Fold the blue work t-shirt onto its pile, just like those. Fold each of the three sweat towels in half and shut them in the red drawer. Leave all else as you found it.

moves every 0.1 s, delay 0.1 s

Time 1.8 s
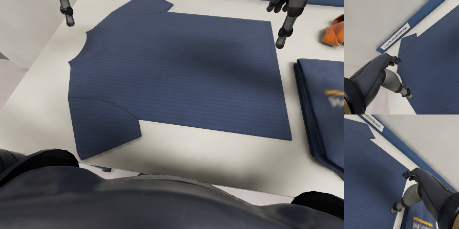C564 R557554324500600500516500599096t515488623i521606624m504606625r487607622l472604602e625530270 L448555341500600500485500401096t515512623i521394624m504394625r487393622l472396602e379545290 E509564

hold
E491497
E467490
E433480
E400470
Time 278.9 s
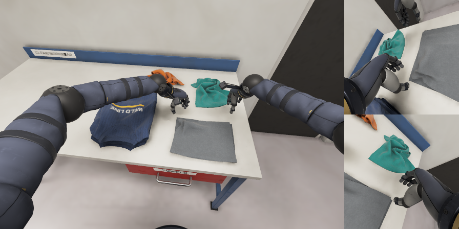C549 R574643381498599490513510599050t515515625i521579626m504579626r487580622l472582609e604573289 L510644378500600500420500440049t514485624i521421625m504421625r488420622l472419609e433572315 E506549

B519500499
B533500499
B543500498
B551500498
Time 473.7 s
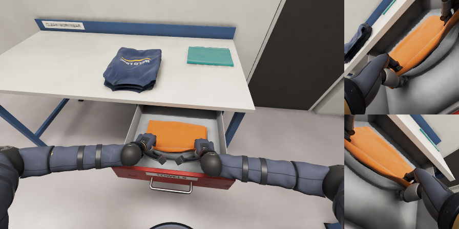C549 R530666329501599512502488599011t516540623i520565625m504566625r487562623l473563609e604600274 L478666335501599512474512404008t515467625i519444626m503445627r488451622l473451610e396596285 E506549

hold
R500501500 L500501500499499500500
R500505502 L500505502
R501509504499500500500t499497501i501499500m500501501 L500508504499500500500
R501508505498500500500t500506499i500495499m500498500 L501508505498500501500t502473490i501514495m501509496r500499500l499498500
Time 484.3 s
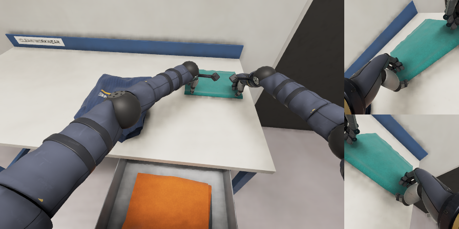C549 R582632396500599513501487599031t515525624i521571625m504571625r488573622l473575609e603577289 L528632403503599512477513403033t515476624i521429626m504428625r488427622l472425610e471574311 E506549

R500510500 L500510500t500502500l500501500
R499508500 L500508500
R499505500 L500505500
hold
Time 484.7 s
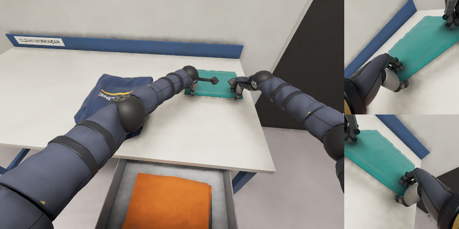C549 R581636396500599513501487599036t515521624i521572625m504572625r488573622l473575609e601579289 L528636403503599512477513403035t515478624i521428625m504428625r488428622l472426610e473576310 E506549

L500500500
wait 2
R501500499t500503500i500497500m500498500r500497500l500497500 L500500499t500498500i500503500m500502500r500502500l500502500
R500500498t500506499i500499500m500499500r500495500l500495500 L500500498t500495500m500501500r500506500l500506500
R500500497t500504500i500498500m500497500r500496500l500498500 L499500498t500497500i500503500m500503500r500504500l500502500
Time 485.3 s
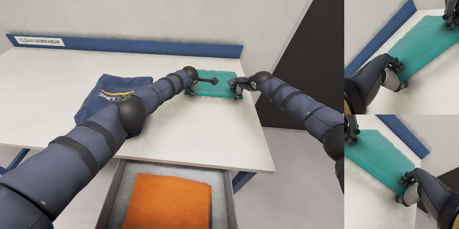C549 R582636396500599513501487599034t515523624i521571625m504571625r488571622l473573609e602579289 L528636402503599512477513403033t515477624i521429625m504429625r488429622l472427610e473576310 E506549

R500500497500500499500t500503499m500499500r500496500l500496500 L499500498t500496500i500502500m500501500r500505500l500505500
Rt501510498i500495499m500497499 L499500498t501489497i500507498m500504499r500504500l500504500
R499501498t500503500i500496500m500495500r500495500l500495500 L500500498t500496500i500505500m500505500r500504500l500505500
R500501497l500496500 L500500498i500504500
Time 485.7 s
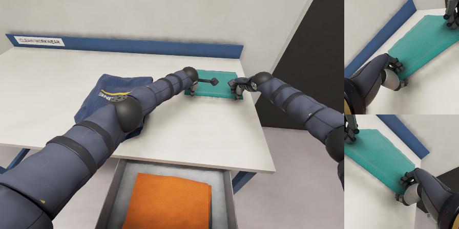C549 R581636395500599513501487599027t515528623i521569625m504570625r488567622l473569609e603579288 L528636402503599512478513403025t516471624i521432625m504431625r488434622l472432610e471576311 E506549

Rt499499502i500498501r500495500l500495500 L500500498t499501502i500502501m500504501r500503500l500504500
R500500498t500502501i500497501m500495501 L500500498t499498500i500504500m500505500
R500500498t500503500i500496500m500495500r500496500l500496500 L499500498t500496500i500504500m500505500r500504500l500504500
R500500497t500505500i500494500m500495500 L499500498t500496500i500504500m500505500
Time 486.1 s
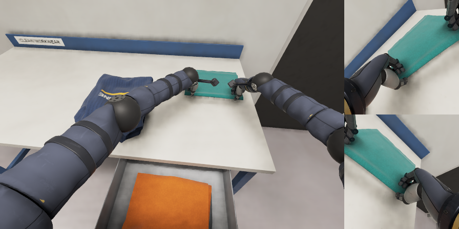C549 R581636394500599513501487599020t515530625i521565626m504565625r488562622l473564609e603579288 L528636401503599513477513403017t515469624i521437625m504436626r488438622l472436610e470577311 E506549

Rt500503499i500497499m500498499r500496500l500496500 L500500498t501493498i500503499m500501499r500504500l500504500
R500501499t501512496i500493498m500496498 L500500498t502484494i500508497m500504498r500505500l500504500
Rt502521492i499489496m501493497r500496500l500496500 Lt502477490i499512495m500506497l500504500
Rt502524491i499487496m501493498 Lt502481492
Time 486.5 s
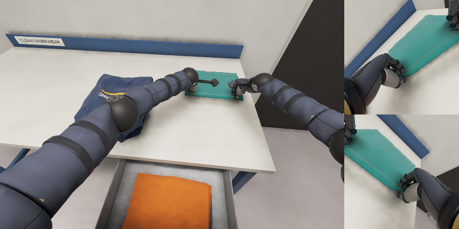C549 R581636394500599513501487599008t516538623i521560625m504560625r488557622l472559609e604579287 L528636400503599512478513403003t516459622i521442624m504441624r488443622l472441610e468577311 E506549

Rt502519492 Li499511496
Rm500495498 Lt502483493
Rt501517492m500494497r500499500l500499500
Rt501518492i500487495 Lt502483493i500512496m501504499r500501500l500501500
Rm500494498 Li500513496m501505499
Lt502483492
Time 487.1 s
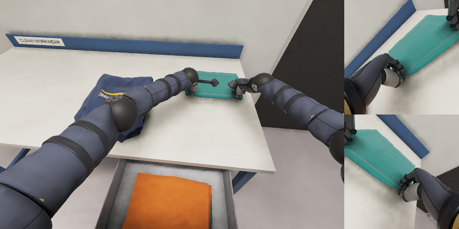C549 R581636394500599513501487599002t517542622i521559625m504558624r488554622l472556609e604579287 L528636400503599512477513403000t516457622i521441625m504443624r488445622l473443610e468577311 E506549

Rm500494498l500499500 Lt502482492i499514495r500501500l500501500
Rr500499500 Lt501481492m500506498r500502500l500502500
hold
R500499500 L500499500
R500497500 L500497500i500514495
R500494500t501518492m501494498 L500494500t502481491
R500490500 L500490500
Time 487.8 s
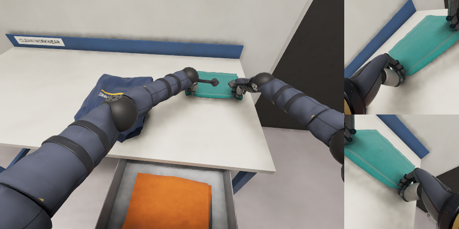C549 R581635394501599513501487599001t517543622i522559625m504557625r488554622l472555609e605579287 L528635400503599512477513403000t516457623i521442625m504444625r488448622l473446610e467577312 E506549

R500487500i499486496 L500487500t502480491i498515494m500506497r500501500
R500486499i499486495m500494497 L500486500l500501500
R500486500t501519492r500499500l500499500 L500487500
R500486500m500493497 L500487499t502480491
